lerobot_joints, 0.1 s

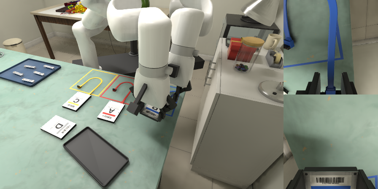R joints 38 52 -45 56 34 83 52, 705 -149 85, 0 0 -100, -77 -64 0, 69. L joints 35 36 -5 78 11 49 155, 648 -54 80, 19 -24 -95, 77 64 0, 30. Camera 1057 -285 462, -74 22 -64, 29 96 -1
{"right_j1.pos": 37.8, "right_j2.pos": 51.9, "right_j3.pos": -44.9, "right_j4.pos": 56.2, "right_j5.pos": 33.9, "right_j6.pos": 83.2, "right_j7.pos": 51.8, "right_grip.pos": 78, "left_j1.pos": 35.1, "left_j2.pos": 35.9, "left_j3.pos": -4.8, "left_j4.pos": 78.4, "left_j5.pos": 11.1, "left_j6.pos": 49.4, "left_j7.pos": 155.4, "left_grip.pos": 33}

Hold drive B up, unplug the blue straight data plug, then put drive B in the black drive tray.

{"right_j1.pos": 37.7, "right_j2.pos": 51.9, "right_j3.pos": -44.8, "right_j4.pos": 56.0, "right_j5.pos": 34.0, "right_j6.pos": 83.3, "right_j7.pos": 51.8, "right_grip.pos": 67, "left_j1.pos": 35.1, "left_j2.pos": 35.8, "left_j3.pos": -4.8, "left_j4.pos": 78.5, "left_j5.pos": 11.1, "left_j6.pos": 49.4, "left_j7.pos": 155.5, "left_grip.pos": 0}
